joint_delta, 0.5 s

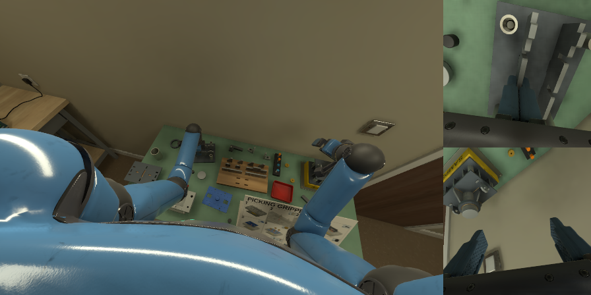R joints 10 10 140 0 -112 16, 501 -290 384, 61 -10 -79, 38 91 18, 94. L joints 9 17 72 0 -89 -82, 534 285 51, 0 0 -100, 96 28 0, 6. Torso joints 841. Base. Camera 97 19 902, 51 14 -85, 27 -96 0

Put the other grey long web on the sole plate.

R500500499500501500500 L501506488500506499494 B500500500
